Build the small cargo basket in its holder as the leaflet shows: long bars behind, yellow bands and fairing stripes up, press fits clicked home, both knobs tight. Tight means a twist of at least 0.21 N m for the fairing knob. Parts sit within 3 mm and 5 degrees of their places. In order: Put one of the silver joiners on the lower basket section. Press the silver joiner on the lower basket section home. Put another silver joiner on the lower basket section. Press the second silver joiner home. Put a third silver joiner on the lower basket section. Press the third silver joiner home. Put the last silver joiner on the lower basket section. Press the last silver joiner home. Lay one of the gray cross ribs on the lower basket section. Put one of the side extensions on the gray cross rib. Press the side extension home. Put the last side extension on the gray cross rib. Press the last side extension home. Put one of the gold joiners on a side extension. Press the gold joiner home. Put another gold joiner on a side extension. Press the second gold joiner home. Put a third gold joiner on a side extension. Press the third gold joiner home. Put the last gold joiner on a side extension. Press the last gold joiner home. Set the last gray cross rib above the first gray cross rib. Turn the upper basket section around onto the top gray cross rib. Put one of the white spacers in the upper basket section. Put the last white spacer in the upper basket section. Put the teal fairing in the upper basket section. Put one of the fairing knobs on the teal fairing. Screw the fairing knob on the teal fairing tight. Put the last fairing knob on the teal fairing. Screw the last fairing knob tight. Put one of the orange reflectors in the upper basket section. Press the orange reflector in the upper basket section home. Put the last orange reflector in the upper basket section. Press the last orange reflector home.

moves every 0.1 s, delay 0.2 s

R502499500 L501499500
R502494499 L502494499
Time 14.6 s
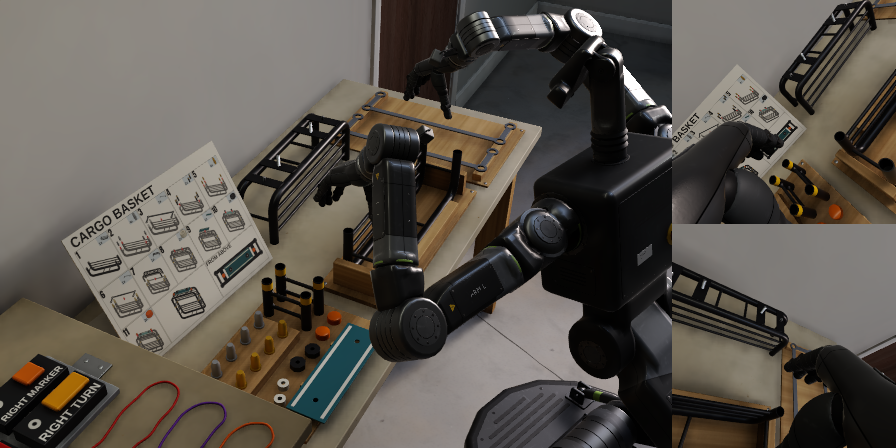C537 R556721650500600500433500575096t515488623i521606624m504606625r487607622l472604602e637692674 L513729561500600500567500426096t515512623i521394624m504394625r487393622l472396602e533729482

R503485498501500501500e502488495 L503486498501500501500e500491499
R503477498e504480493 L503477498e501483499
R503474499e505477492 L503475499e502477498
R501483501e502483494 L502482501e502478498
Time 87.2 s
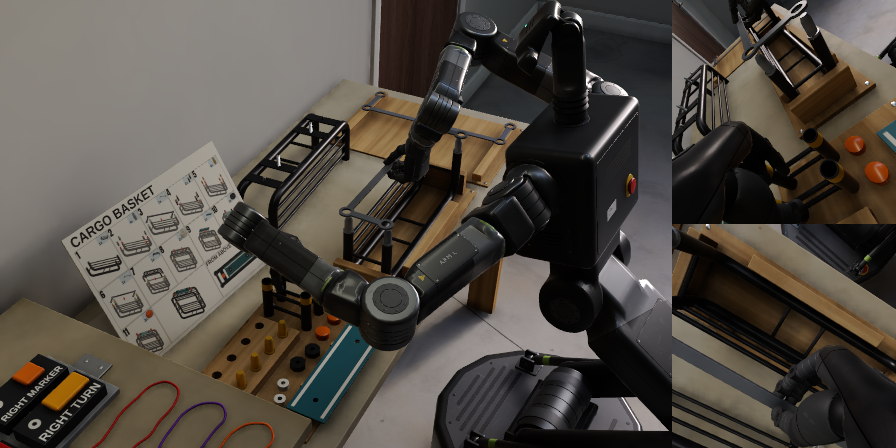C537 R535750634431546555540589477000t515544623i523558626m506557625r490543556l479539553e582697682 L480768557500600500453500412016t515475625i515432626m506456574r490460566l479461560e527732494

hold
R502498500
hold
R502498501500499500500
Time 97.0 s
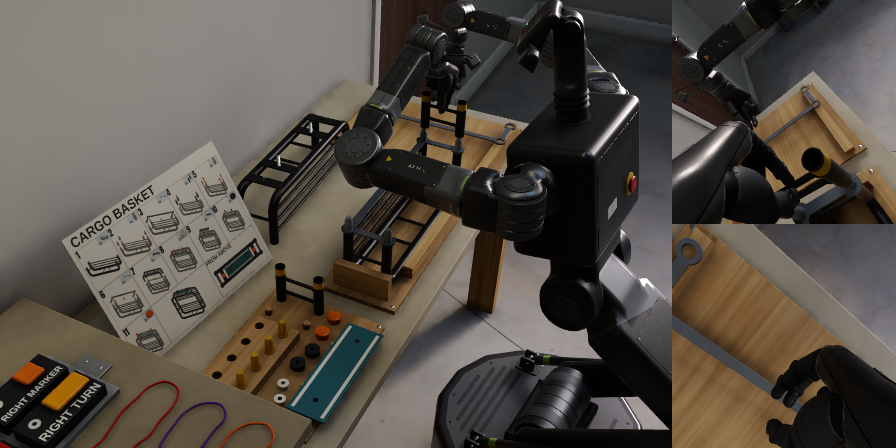C537 R575771755464563431529578555019t515530624i524564626m506564625r490541566l479539559e647721723 L568736673500600500454500411000t515463625i516445626m506455563r490457556l479460552e518721594

L501512499
L501512499500499500500
L500512498
L500511498
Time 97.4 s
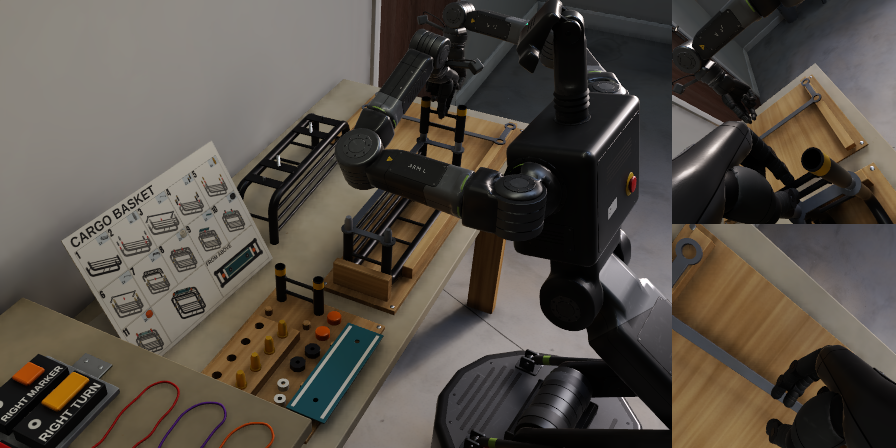C537 R575771755464563431529578555019t515530624i524564626m506564625r490541566l479539559e647721723 L568740674498600498457498410000t515463625i516445626m506455563r490457556l479460552e518723594

L500506498
L500501499
hold
hold
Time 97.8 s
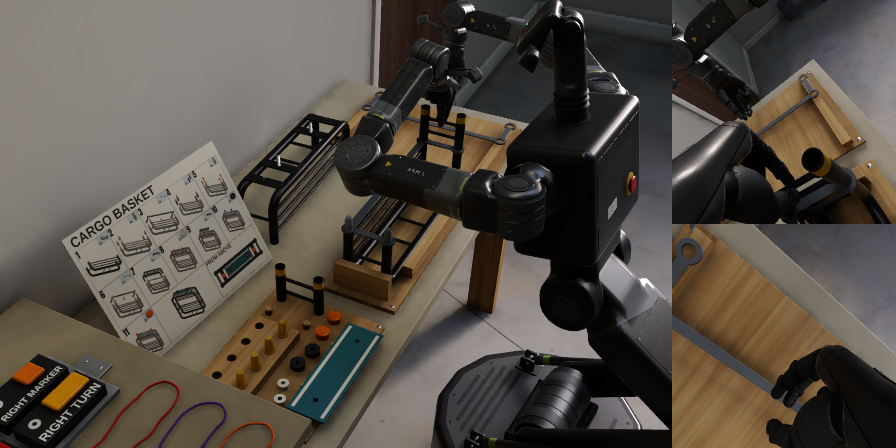C537 R575771755464563431529578555019t515530624i524564626m506564625r490541566l479539559e647721723 L568744674498600498457498410000t515463625i516445626m506455563r490457556l479460552e518725593

Lt501491497i501509497l500501501
Lt500497499i500503499l500500501
Lt500501500i500499500l500499500
Lt500501500i500499500l500499500
Lt500502500i500498500
Lt500502500i499498500
Lt500504500i499494500m500500502r500501501
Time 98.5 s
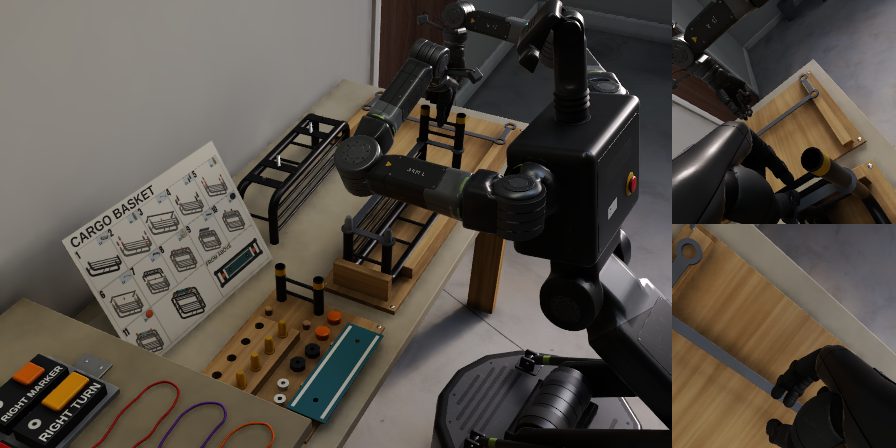C537 R575771755464563431529578555019t515530624i524564626m506564625r490541566l479539559e647721723 L568744674498600498457498410001t515465625i516443626m506455563r490457556l478460553e518725593

Lt500502500i499496500m500499504r500502503l501502503
Lm500501504r500502507
Lm500502507r500500505l501502503
Lm500501504r500500503l501500502
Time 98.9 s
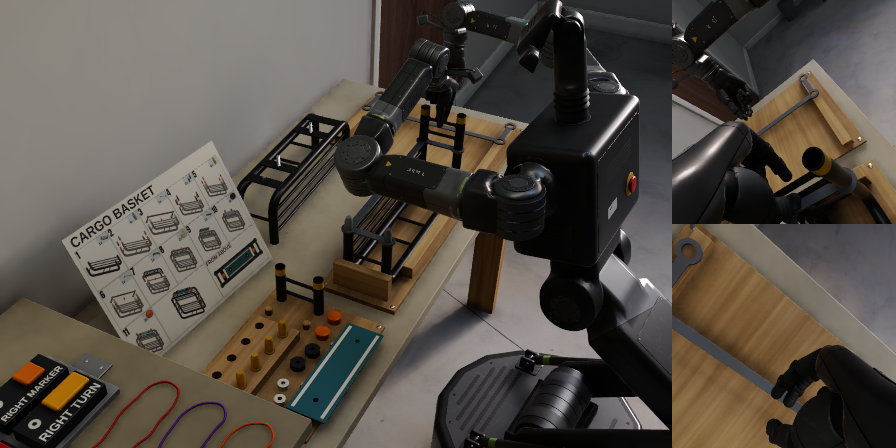C537 R575771755464563431529578555019t515530624i524564626m506564625r490541566l479539559e647721723 L568744674498600498457498410006t515468625i515439626m507455566r490459559l478461555e518725593

Lm500499504r500500502l501500502
Lm500500502r500500502
L500495498501501499500m500500502r500500502l500500502
L500490498501503499500m500500502r500500502
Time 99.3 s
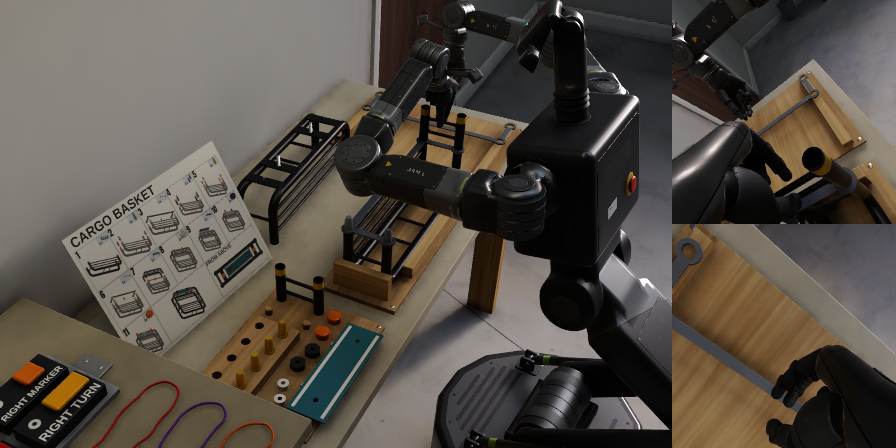C537 R575771755464563431529578555019t515530624i524564626m506564625r490541566l479539559e647721723 L568744674498600498457498410006t515468625i515439626m507456571r490459563l479462557e518725593

L500487498501503498500
L500487498501503498500m500500502r500501501l500499501
Lr500501501
L500496498
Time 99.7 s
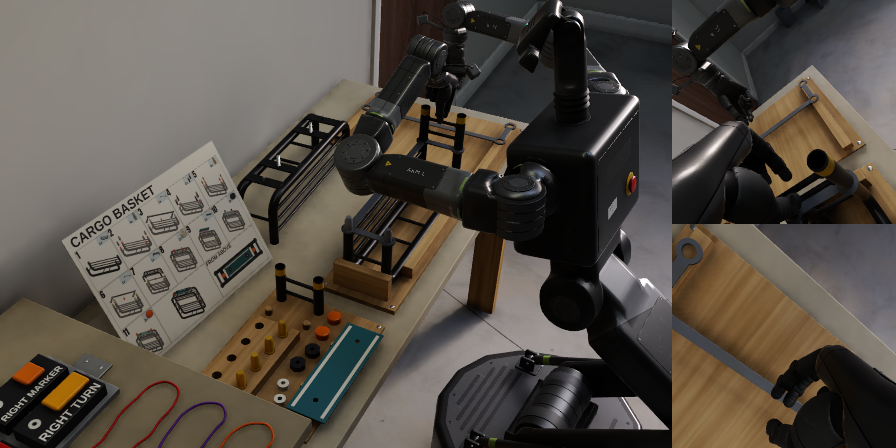C537 R575771755464563431529578555019t515530624i524564626m506564625r490541566l479539559e647721723 L568740674500600500454500411006t515468625i515439626m507456574r490459565l478462559e518724593

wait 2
Lt500494500i501507500
hold
Lt500494499i501508499
Lt500494500i501506499
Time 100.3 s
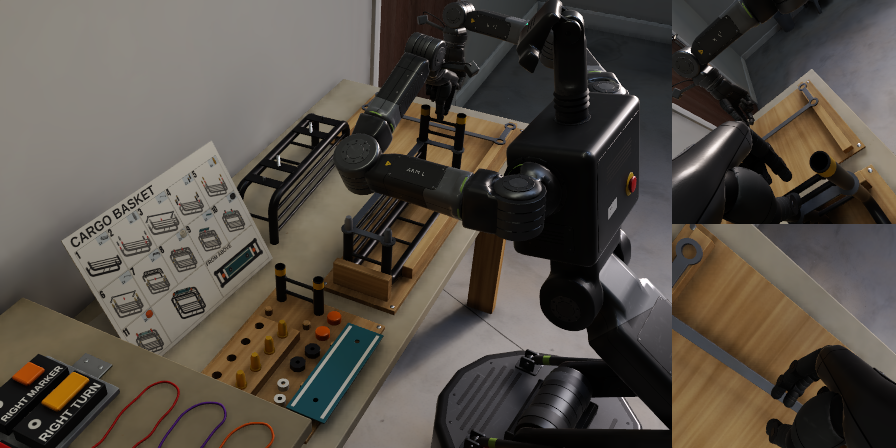C537 R575771755464563431529578555019t515530624i524564626m506564625r490541566l479539559e647721723 L568740673501600500453500412004t515467625i515440626m507456574r490460566l478461560e518724593

L500502499t500495500
L500507499t500496500
L500512498t501490496i502511496m500501499r500500499l501500499
L501514498t502485494i503517494m500500497r500500497l501500497
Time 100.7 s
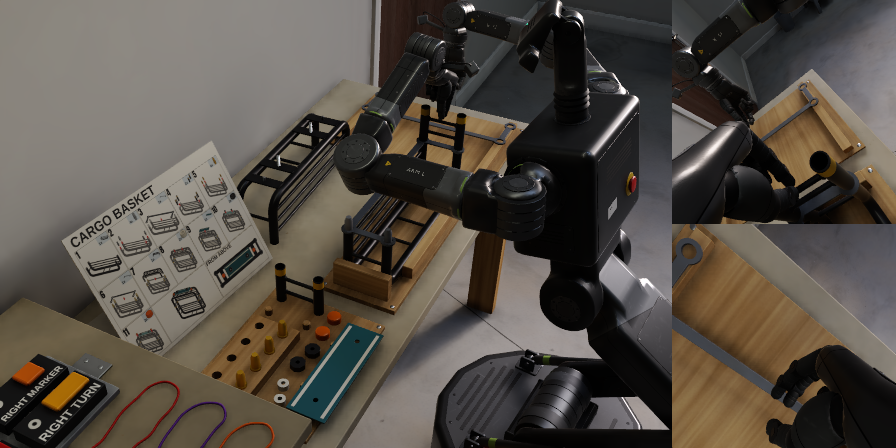C537 R575771755464563431529578555019t515530624i524564626m506564625r490541566l479539559e647721723 L568740674501600500453500412000t515460625i517447626m507456574r490460566l478461560e518725593

L501511498t501493497i501509497
L500510498m500500497r500500497l500500497
L501504498m500500497r500499498l500499498
L500493498m500500498l500499499
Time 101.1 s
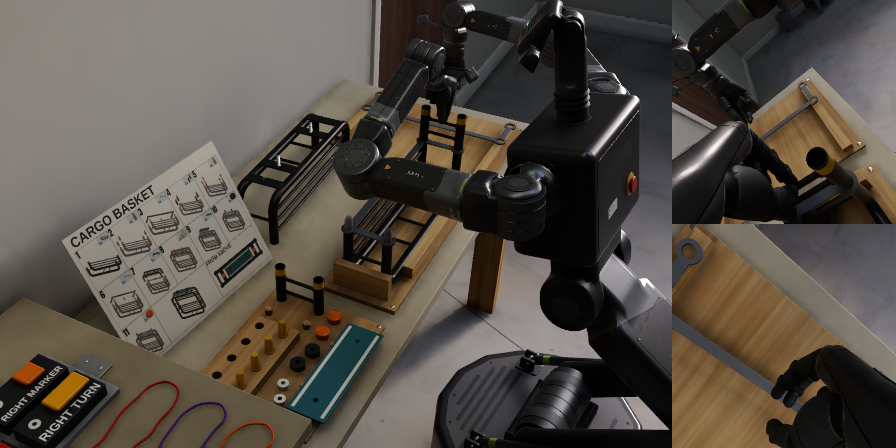C537 R575771755463563431529578555019t515530624i524564626m506564625r490541566l479539559e646721723 L568743674501600501454501411000t515459624i519449626m507456572r490460563l479461557e517727592

L500489498r500500501l500500501
L500490498t502493498m500500501
Lt502491498i502509497r500500501
L501497498t502490497i502511496l501500500
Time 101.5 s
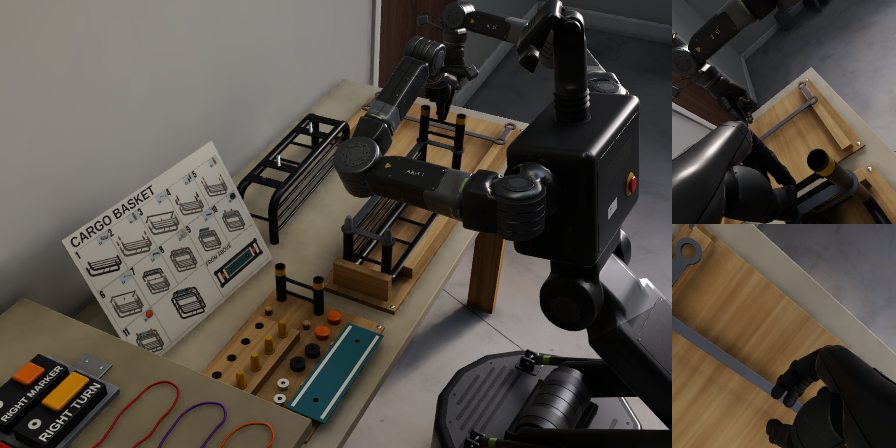C537 R574771755464563431529578555019t515530624i524564626m506564625r490541566l479539559e646721723 L568741674501600500453500412000t514459624i517449625m507456569r490459562l478460556e518725593

Lt502489496i502512495r500500499
Li501511496m500500499
Lt503486495i502514495r500500499l500500499
L500493499t503489496i502511496
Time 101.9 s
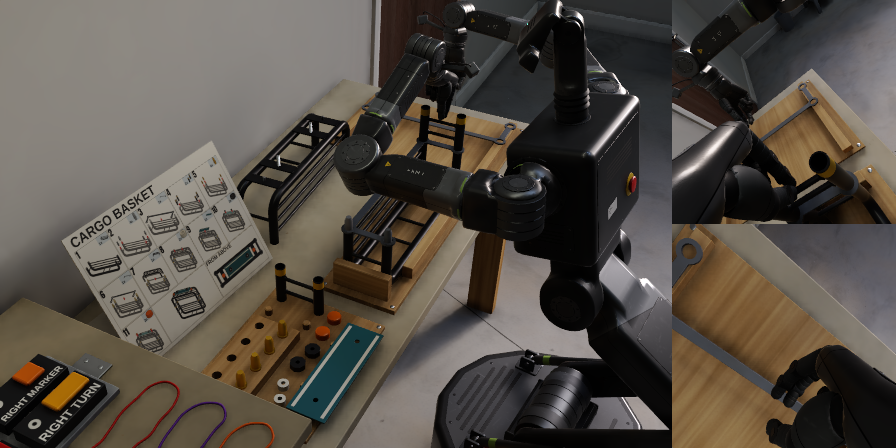C537 R575771755463563431529578555019t515530624i524564626m506564625r490541566l479539559e647721723 L568740673501600500453500412000t513459624i517449625m507456570r490459562l479460557e518725593

L500483499t502500498i500499499m500500502r500500502l500500501
L500469498t502513500i499486501m500500504l500501502e502478505
L499455497t501517500i498478501m499500504l500501503
L493453489i499485500r500500502l500500502
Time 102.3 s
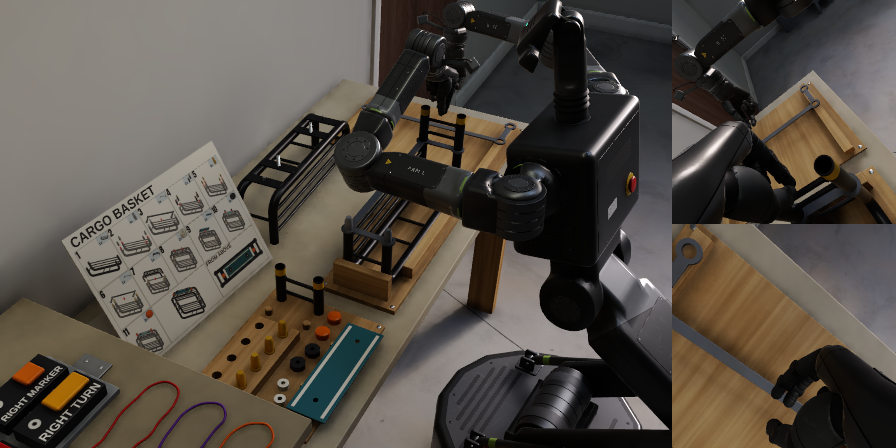C537 R575771755464563431529578555019t515530624i524564626m506564625r490541566l479539559e647721723 L568735673501600500453500412000t514461623i516446625m507456571r490459563l479461557e518721594

L482462474t500507500r500500502
L471479460
L464490453
L462497451i499499500
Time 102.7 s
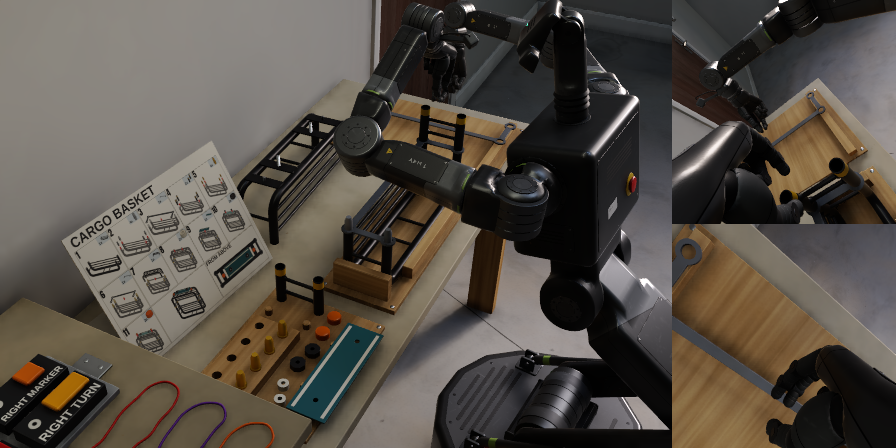C537 R575771755463563431529578555019t515530624i524564626m506564625r490541566l479539559e647721723 L562720665501600500453500411016t515475624i516432625m506456574r490460566l478461559e515713588

L463499451
L463500451t500499500e485509452
L463500450
L463500450
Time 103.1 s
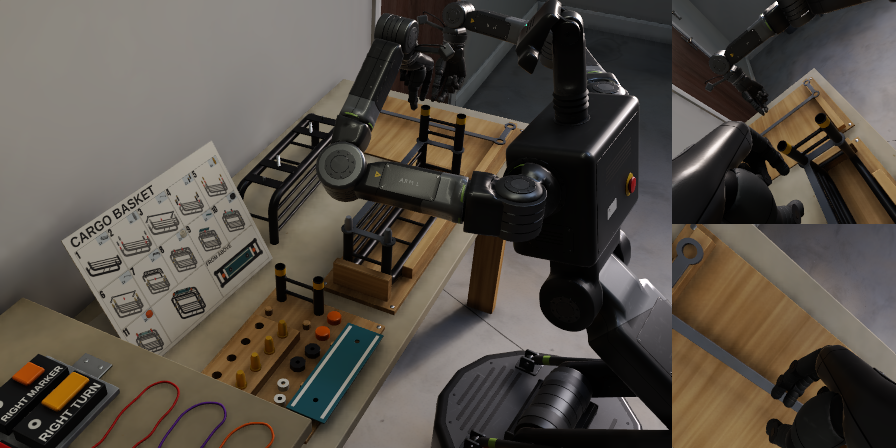C537 R575771755464563431529578555019t515530624i524564626m506564625r490541566l479539559e647721723 L547719647501600501454501411017t515475624i515431625m506456574r490459566l478461559e507718570

L463499450
L463499451
L463499451
L463500451
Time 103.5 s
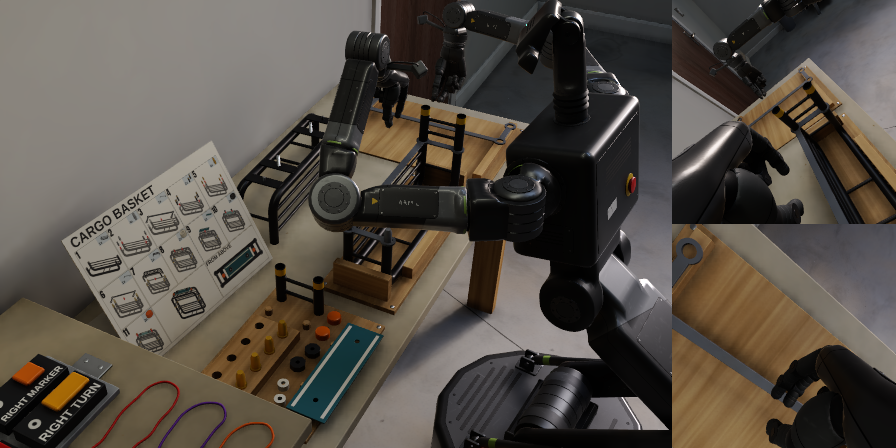C537 R575771755464563431529578555019t515530624i524564626m506564625r490541566l479539559e647721723 L532719627501600501454501411016t515474624i515431625m506456574r490459566l478461559e505722551

L463500450
L462501450
L463503451e509503460
L464509452
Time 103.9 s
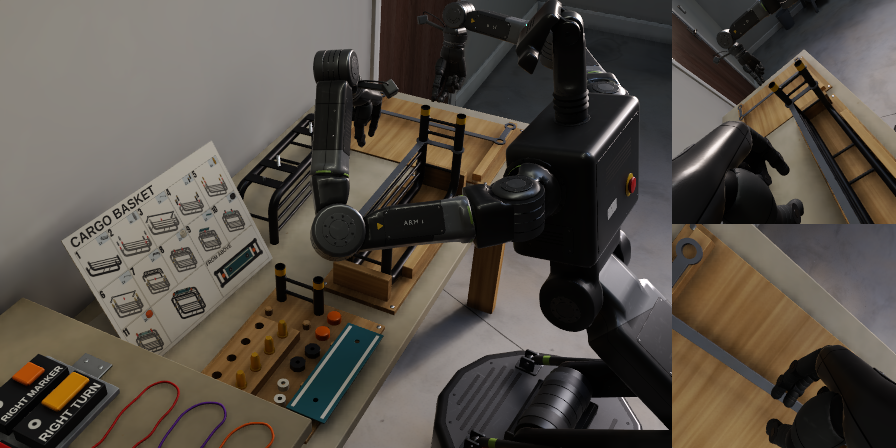C537 R575771755463563431529578555019t515530624i524564626m506564625r490541566l479539559e647721723 L517720608501600501453501411016t515474624i515431625m506456574r490459566l478461559e506725533

L465517453
L468525457
L469532460
L473538464
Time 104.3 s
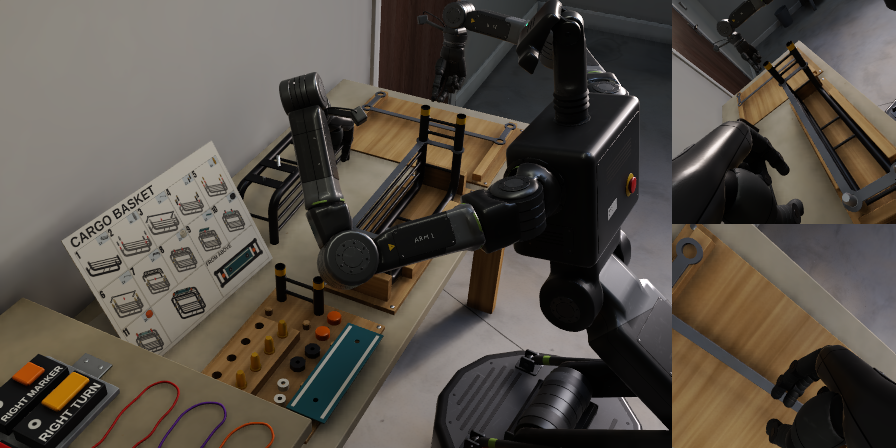C537 R575771755464563431529578555019t515530624i524564626m506564625r490541566l479539559e646721723 L503726590501600500454501411016t515474624i515431625m506456574r490459566l478461559e511728518

L475543467
L478546470
L479548471500500501500e518504474
L482549475e516502478
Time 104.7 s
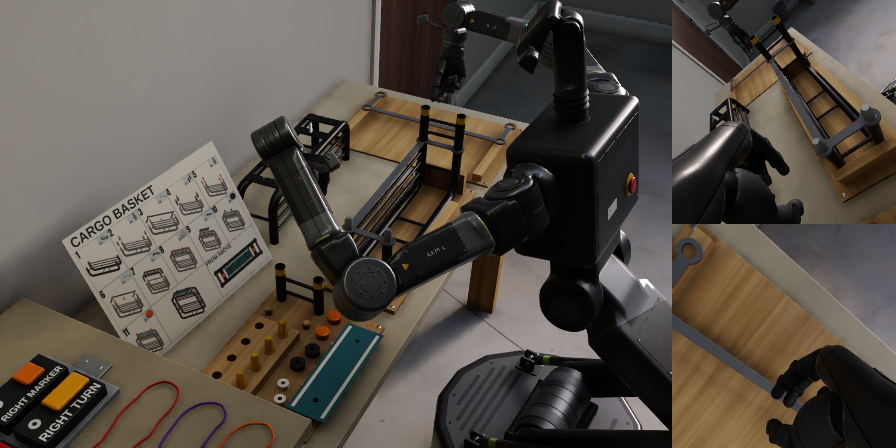C537 R574771755464563431529578555019t515530624i524564626m506564625r490541566l479539559e646721723 L492743577501600500453501412016t515474624i515431625m506456574r490459566l478461559e518732505

L486549481
L492544489
L497536494
L500523498
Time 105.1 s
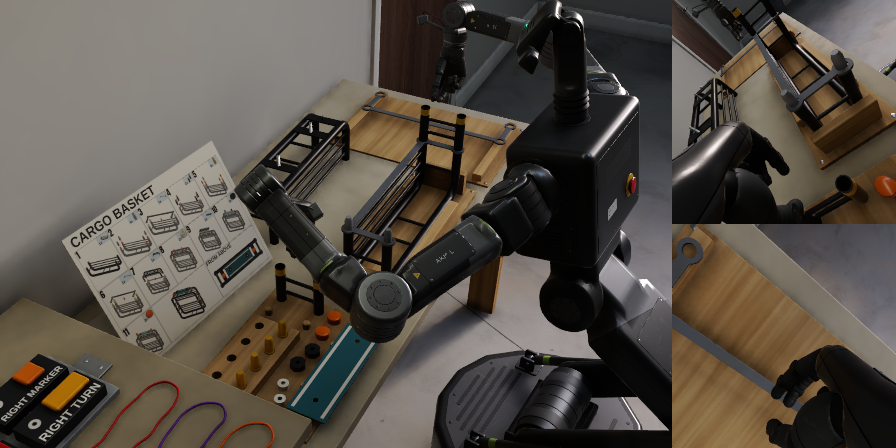C537 R574771755464563431529578555019t515530624i524564626m506564625r490541566l479539559e646721723 L486762569501600500453501412016t515474624i515431625m506456574r490459566l478461559e524734498

L501510499
hold
hold
L501499500
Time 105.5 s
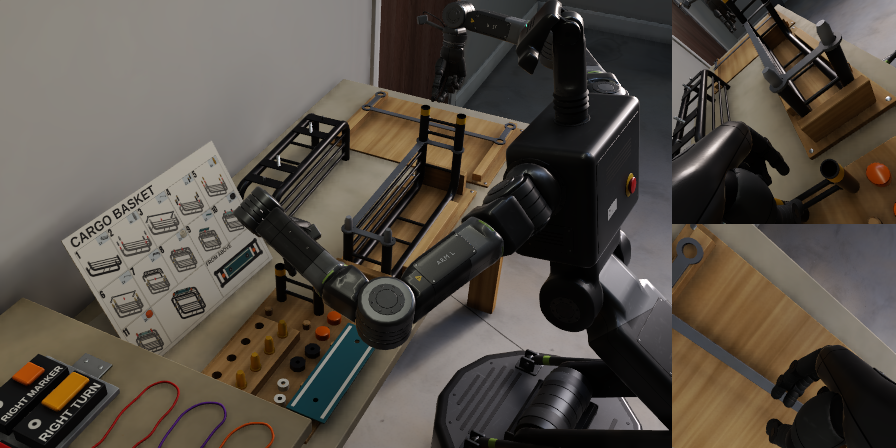C537 R574771755464563431529578555019t515530624i524564626m506564625r490541566l479539559e646721723 L486768569500600500453500412016t515474624i515431625m506456574r490459566l478461559e525735497

hold
L501499501
L502499501
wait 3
L500505499t500497500i500503500
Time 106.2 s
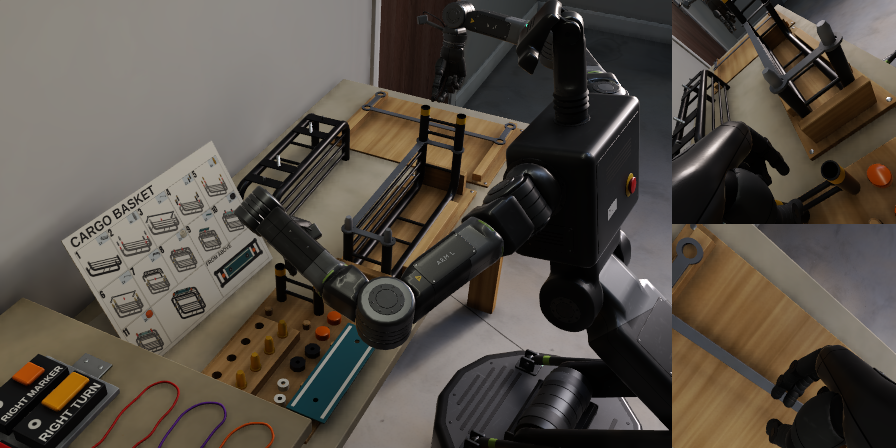C537 R574771755464563431529578555019t515530624i524564626m506564625r490541566l479539559e646721723 L486768569500600500453500412016t515474624i515431625m506456574r490459566l478461559e525735497

L500512499
L500520500499501500500i500504500
L501524500t500497500i500504500
L501523500i500504500
L501517499i500504500
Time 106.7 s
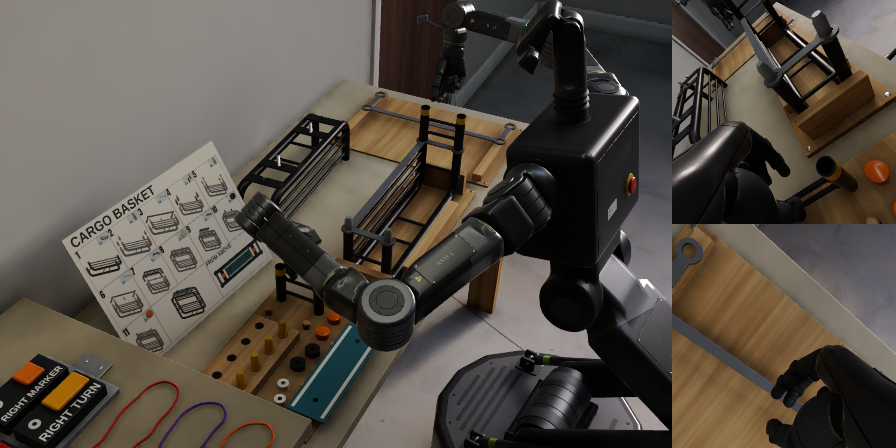C537 R574771755464563431529578555019t515530624i524564626m506564625r490541566l479539559e646721723 L486774569500600499453500412011t515472624i515434625m506456574r490459566l478461559e525737497

L501509499t500498500i500504500
Lt500498500i500504500
Lt500497500i500504500
Li501504500
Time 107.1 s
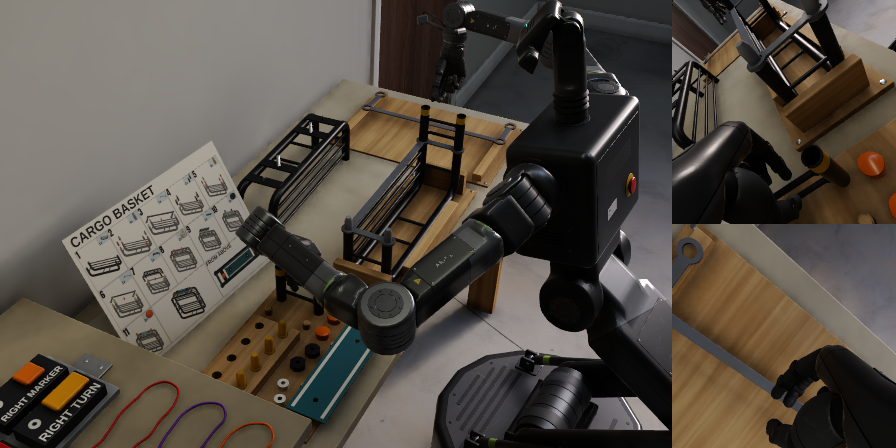C537 R574771755464563431529578555019t515530624i524564626m506564625r490541566l479539559e646721723 L486780569500600499453500412007t515469624i516439626m506456574r490459566l478461559e526738497

Lt500497500i501504500
Li501505500
Lt500497501i500505500
Lt500497501i500503500
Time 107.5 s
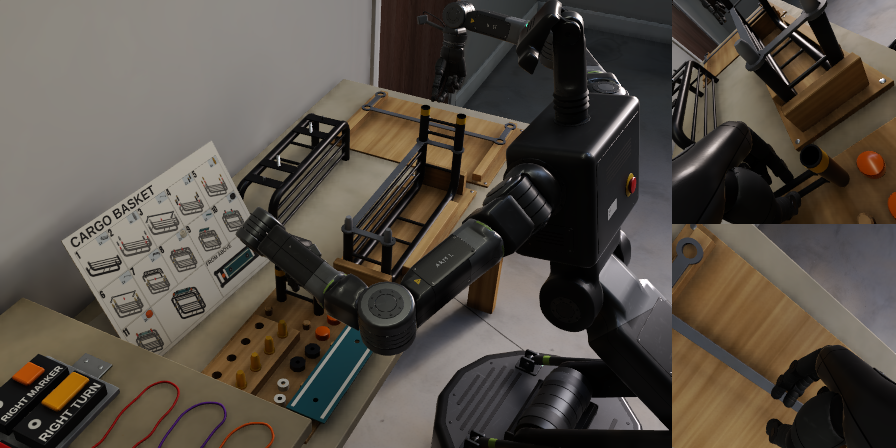C537 R574771755464563431529578555019t515530624i524564626m506564625r490541566l479539559e646721723 L486780569500600499453500412001t515466624i516443626m506456574r490459566l478461559e526738497

Lt500499500i500503499
Lt500495498i501508497m501500499r500500499l501500499
Lt501490496i502512495m501500497r500500497l501500497
L500498500t501489496i502512495
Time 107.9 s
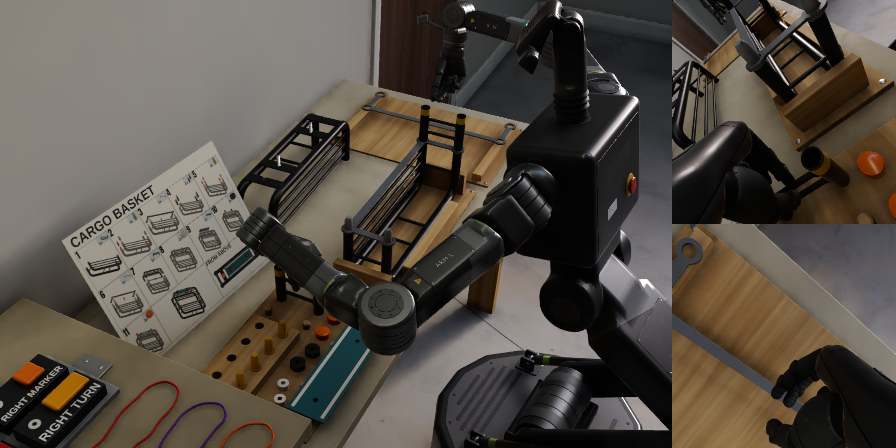C537 R574771755464563431529578555019t515530624i524564626m506564625r490541566l479539559e646721723 L486780569500600499453499412000t515465625i516445626m506456574r490459566l478461559e526738497

L500489500t501488496i502512496m500500497r500500497
L501477500m500500497r500500497l501500498
L501464500m500500497l501499498
L502454500m500500497r500500497l500500498
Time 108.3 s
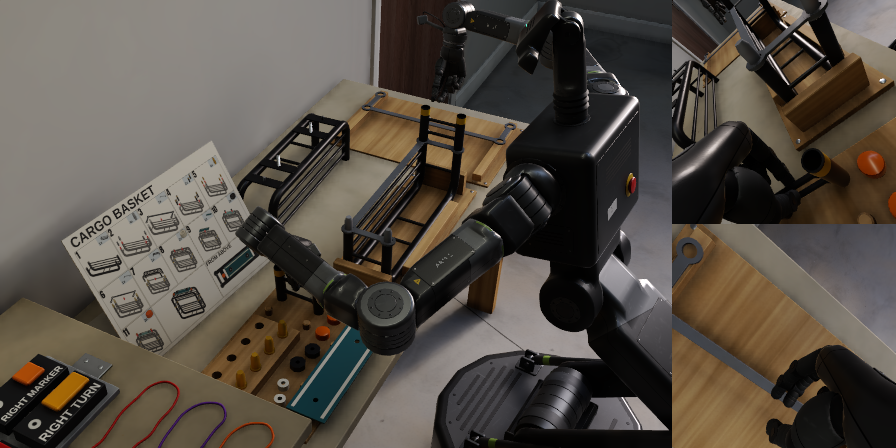C537 R574771755464563431529578555019t515530624i524564626m506564625r490541566l479539559e646721723 L485778569500600499453500412000t515465624i516447626m507456570r490460562l479461556e526737497

L504451500m500500497l500500498
L507450502m500500497r500499497l500500498
L514452506e494490505
L522454510m500500497l500499498
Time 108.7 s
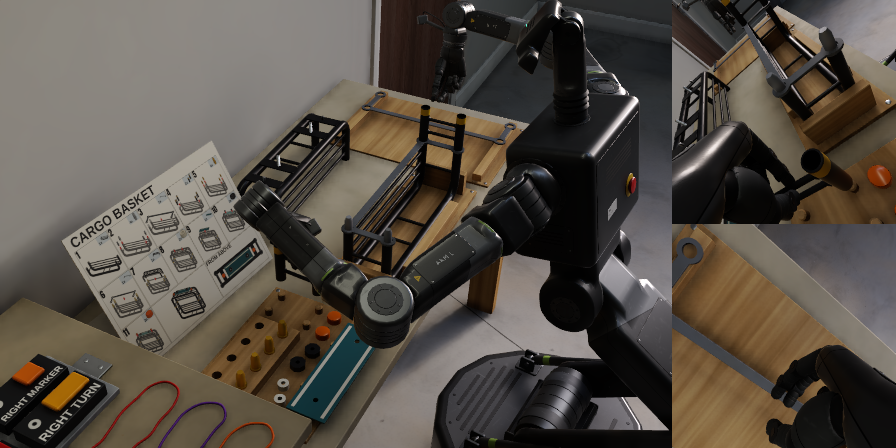C537 R574771755464563431529578555019t515530624i524564626m506564625r490541566l479539559e646721723 L486761569500600499453499412000t515465624i516447626m507456566r491460559l479460553e523734499

L533459514m500499498r499499498
L541464518501500500500
L546468521
L549472522r500499499l500499500
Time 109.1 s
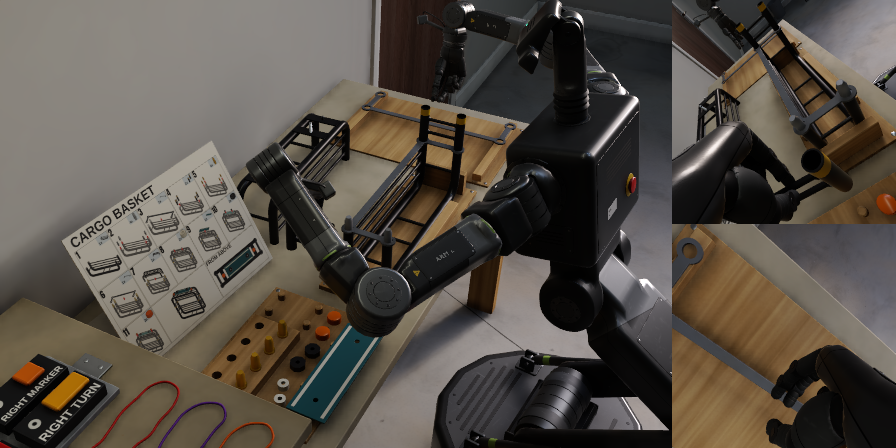C537 R574771755464563431529578555019t515530624i524564626m506564625r490541566l479539559e646721723 L496744574500600499453499412000t515465624i516447626m507455563r490458557l479459551e522730500

L548475521
L544480519
L531493513
L518507507
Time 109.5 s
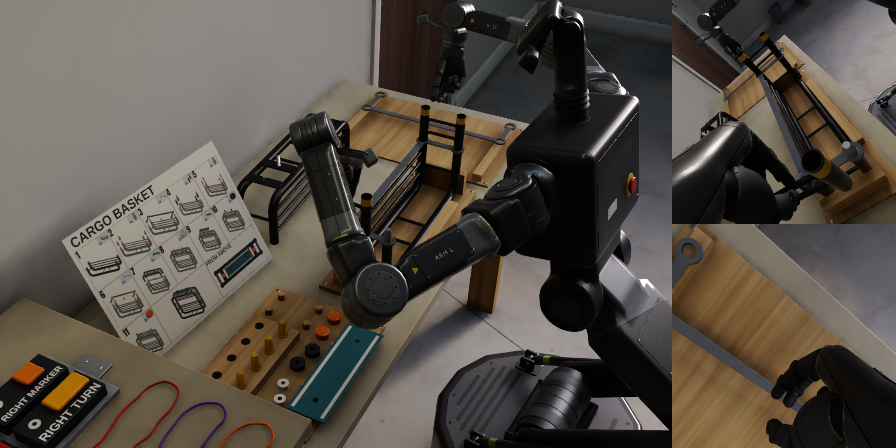C537 R574771755464563431529578555019t515530624i524564626m506564625r490541566l479539559e646721723 L515734582499600500453500412000t515465624i516447626m507455563r490457556l478459551e519729503

L507509502
hold
hold
hold
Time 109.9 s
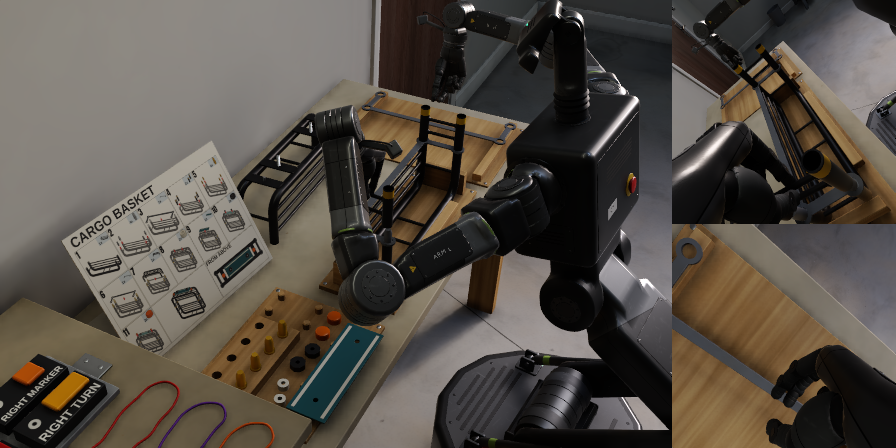C537 R574771755464563431529578555019t515530624i524564626m506564625r490541566l479539559e646721723 L521735585500600500453500412000t515465624i516447626m507455563r490457556l478458551e519730503

hold
hold
L500500499
hold
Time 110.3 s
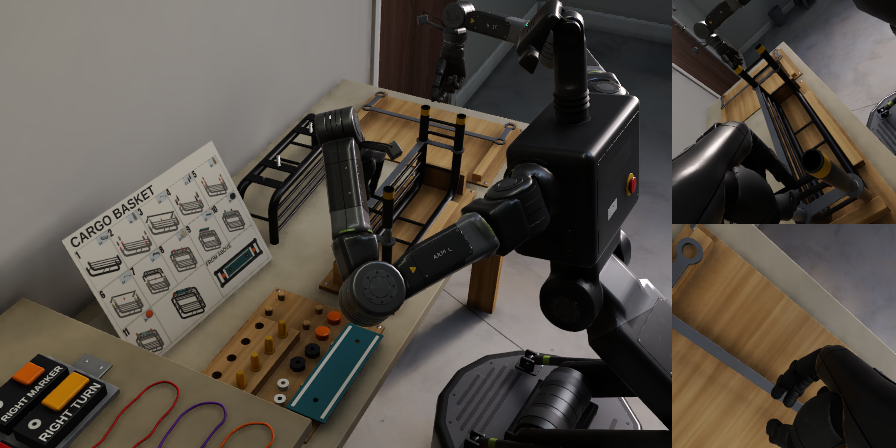C537 R574771755464563431529578555019t515530624i524564626m506564625r490541566l479539559e646721723 L521735585500600500453500412000t515465624i516447626m507455563r490457556l478458551e519730503

hold
hold
L501498499t502488496l501501501
hold
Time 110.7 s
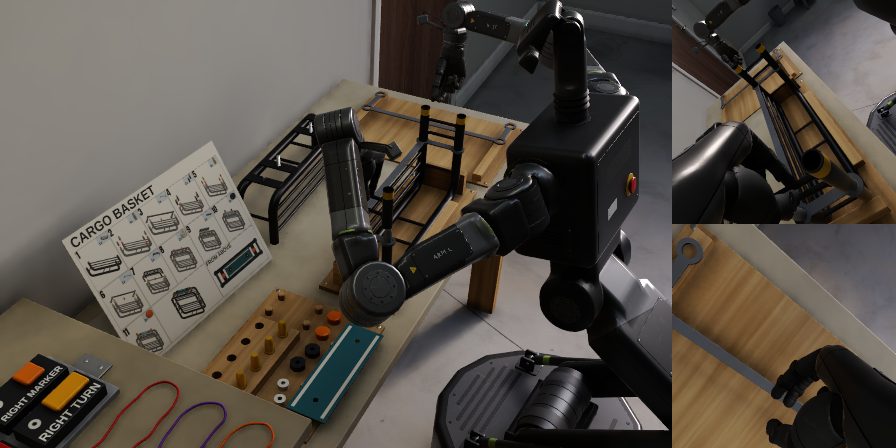C537 R574771755464563431529578555019t515530624i524564626m506564625r490541566l479539559e646721723 L521735585500600500453500412000t515465624i516447626m507455563r490457556l478459551e520730503

hold
Ll501501501
hold
Ll501501501
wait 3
L501501499500497500500
L502504499501495500500
L502508499501494500500
L502511500501496500500
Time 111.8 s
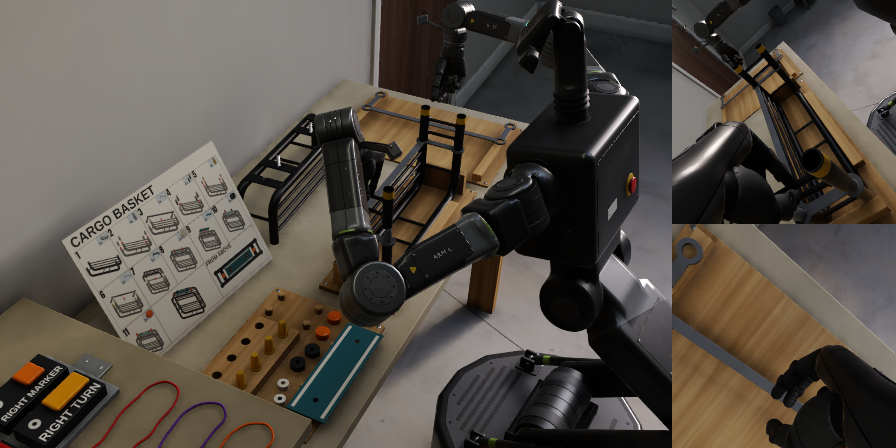C537 R574771755464563431529578555019t515530624i524564626m506564625r490541566l479539559e646721723 L521736585500600500455500411000t515464624i516447626m507455563r490457556l479461552e521730501

L502513500501497500500
L501513500
L500513499
L501512499
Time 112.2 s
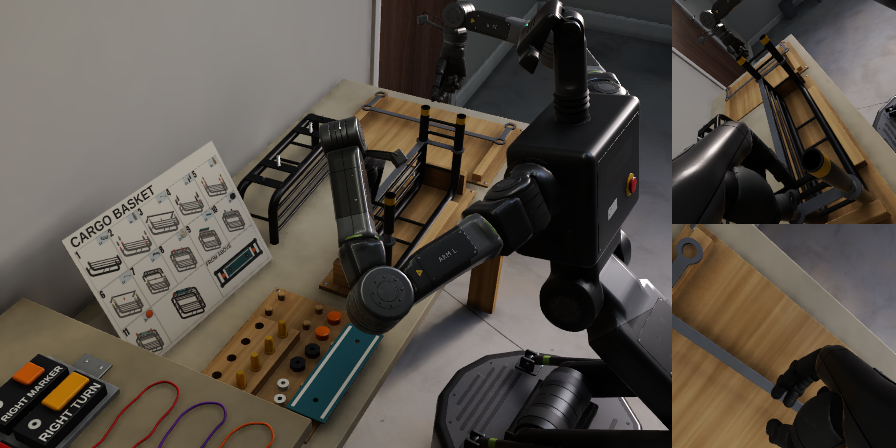C537 R574771755464563431529578555019t515530624i524564626m506564625r490541566l479539559e646721723 L522741585500600501460501408000t515464624i516447626m507455563r490457556l479461552e524729497

L501507499
hold
hold
Lt501491497i501509497l500501501
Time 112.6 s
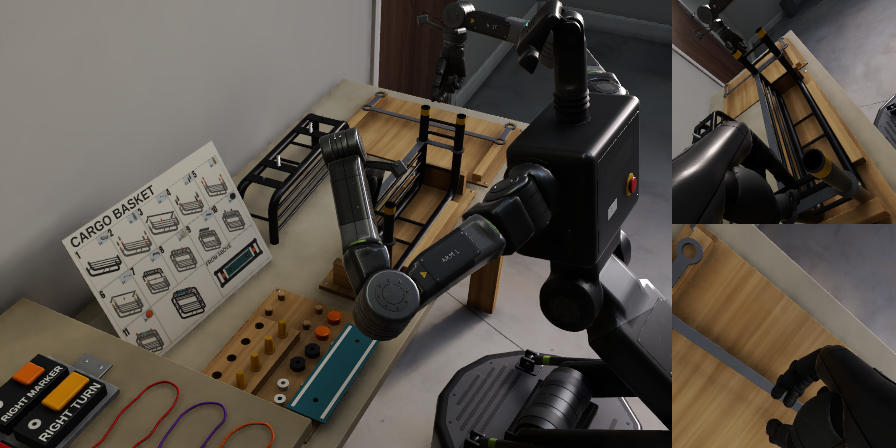C537 R575771755464563431529578555019t515530624i524564626m506564625r490541566l479539559e646721723 L522745585500600502460502408000t515464624i516447626m507455563r490457556l479461552e525729496

Lt500497499i500503499l500500501
Lt500501500i500499500l500499500
Lt500501500i500499500l500499500
Lt500502500i500498500
Lt501502500i500498500
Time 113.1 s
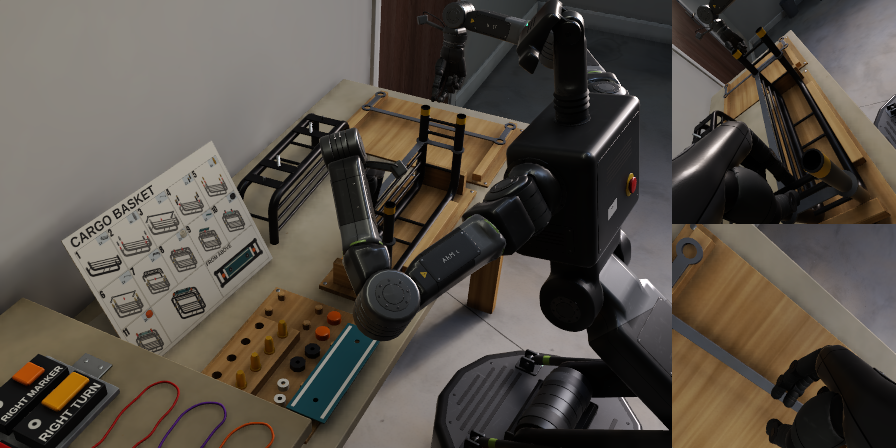C537 R574771755464563431529578555019t515530624i524564626m506564625r490541566l479539559e646721723 L522745585500600502460502408000t515465624i516446626m507455563r490457556l479461553e525729496

Lt500504500i499496500
Lt500503500
Lt500501500i499495499m500502503r500501504l501501502
Lt501498500m500501504l501501504
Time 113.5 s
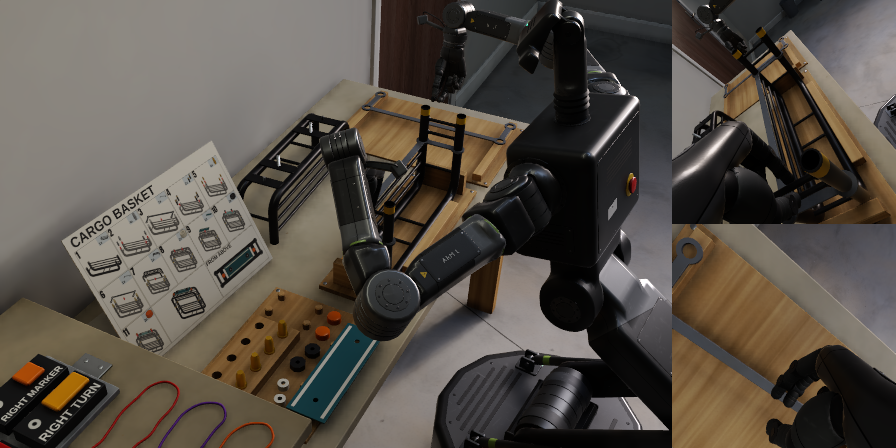C537 R574771755464563431529578555019t515530624i524564626m506564625r490541566l479539559e646721723 L522745585500600502460502408005t515469624i516442626m507455563r490457556l478460553e525729496

Lm500501508r500502507l500500503
Lt500499500l500500502
L501499499500501500500m499499504r500500503l500500502
L500495499500502501500m499500502r500500502e497498503
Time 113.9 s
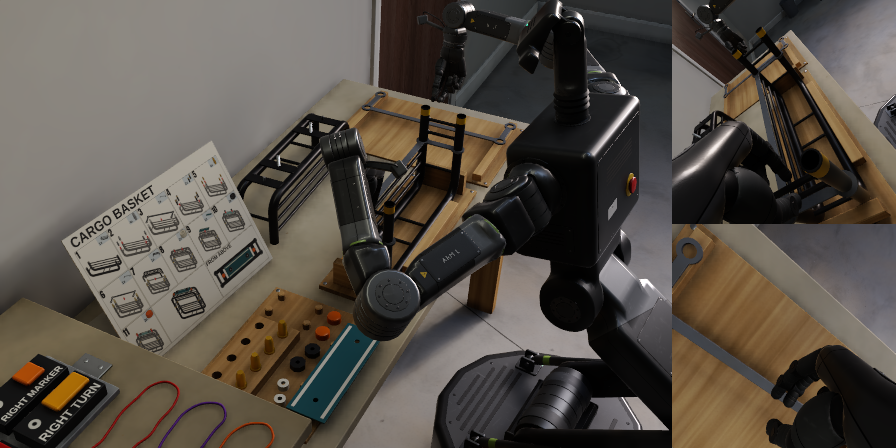C537 R574771755464563431529578555019t515530624i524564626m506564625r490541566l479539559e646721723 L522745585500600502460502408005t515468624i515438625m507457569r490459562l478461556e525729496

L500490498500504501500m500500502r500500502l501500502
L500486498500505501500m500500502r500500502
L500487498500506501500m500500502r500500502l500500502
L501491498l500500501
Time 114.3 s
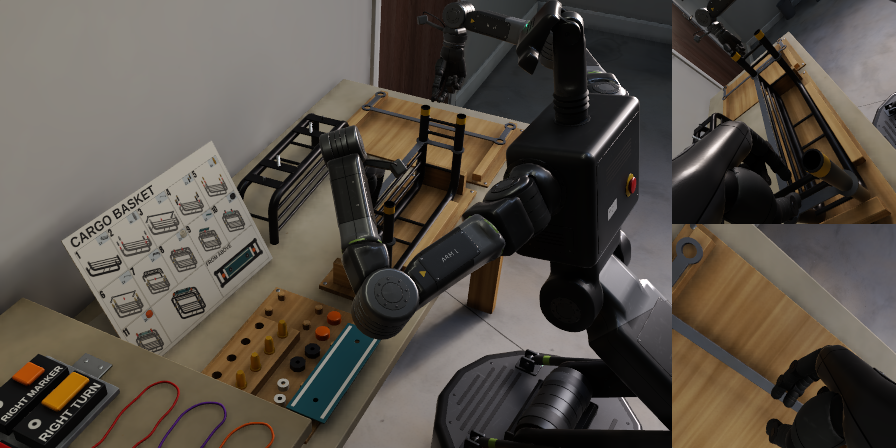C537 R574771755464563431529578555019t515530624i524564626m506564625r490541566l479539559e646722723 L522743585499600501456501410005t515468624i515438625m506457573r490460565l479461558e523729498

hold
hold
hold
Lt500498500i500502500
